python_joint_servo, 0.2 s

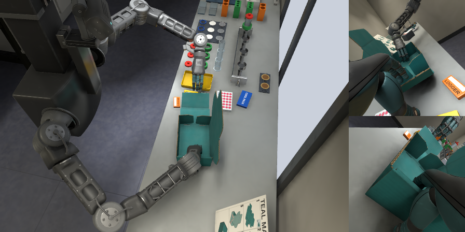R joints 54 41 -73 94 87 -50 -56, 523 -78 17, 20 4 -98, -5 100 3, 69, tips 15 4 125, 21 88 125, 4 89 125, -13 89 122. L joints 75 72 -91 90 141 -64 -89, 486 316 115, 0 -28 -96, -7 96 -28, 67, tips 15 -6 124, 21 -88 125, 4 -87 126, -13 -88 122. Torso joints 312. Base. Camera 530 -656 1178, -10 58 -81, 99 13 -2
right.servo_j([0.947, 0.716, -1.277, 1.636, 1.515, -0.871, -0.976])
right.gripper.move(0.069)
right.move_thumb(0.015, 0.004, 0.125)
right.move_index(0.021, 0.088, 0.125)
right.move_middle(0.004, 0.089, 0.125)
right.move_ring(-0.013, 0.089, 0.122)
left.servo_j([1.304, 1.265, -1.590, 1.570, 2.468, -1.113, -1.553])
left.gripper.move(0.067)
left.move_thumb(0.015, -0.006, 0.124)
left.move_index(0.021, -0.088, 0.125)
left.move_middle(0.004, -0.087, 0.126)
left.move_ring(-0.013, -0.088, 0.122)
torso.move(0.312)
base.move(0.000, 0.000, 0.000)

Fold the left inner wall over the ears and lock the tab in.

right.servo_j([0.950, 0.707, -1.295, 1.631, 1.475, -0.869, -0.948])
right.gripper.move(0.070)
right.move_thumb(0.014, 0.004, 0.125)
right.move_index(0.020, 0.092, 0.125)
right.move_ring(-0.013, 0.090, 0.122)
left.servo_j([1.181, 1.235, -1.567, 1.441, 2.612, -1.150, -1.750])
left.move_index(0.021, -0.088, 0.126)
left.move_middle(0.003, -0.088, 0.125)
